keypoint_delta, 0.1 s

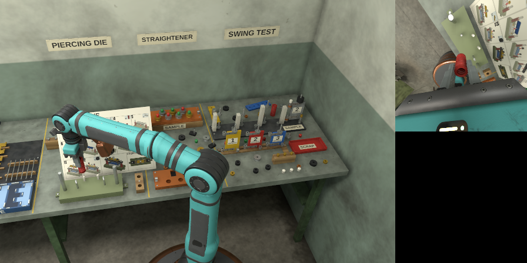R -437 1077 1007, 1 100 0, 11 0 99, 27. Base. Camera 1300, 2 67 75, 100 -3 0

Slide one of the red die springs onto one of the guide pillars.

R426509501502499526492499474 B500500500
